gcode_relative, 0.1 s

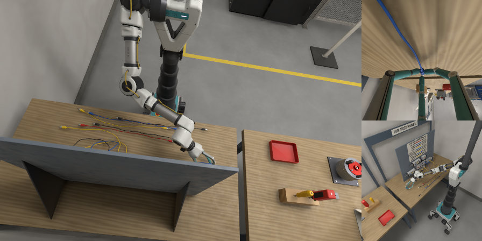R 593 315 843, 20 71 -68, -78 54 33, 13, tips 0 -11 200, 9 8 198, -13 8 199. Base. Camera 911 23 1964, -45 7 -89, -10 99 13

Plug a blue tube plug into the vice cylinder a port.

G91 G1 X-12.1 Y18.9 Z-0.6 A0.0 B-0.2 C1.0 S0.0
